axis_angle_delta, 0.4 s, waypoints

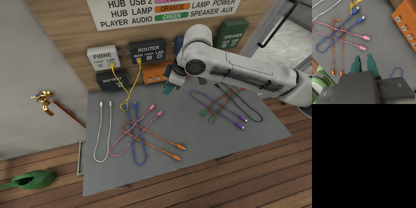R 830 51 197, 14 28 -95, 89 -45 0, 19. Base. Head -14 57. Camera 510 178 609, 53 -13 -84, -24 -97 0

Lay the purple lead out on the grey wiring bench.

position: 1.2 -7.9 -3.1; rotation: -0.25 0.06 0.97 24.0
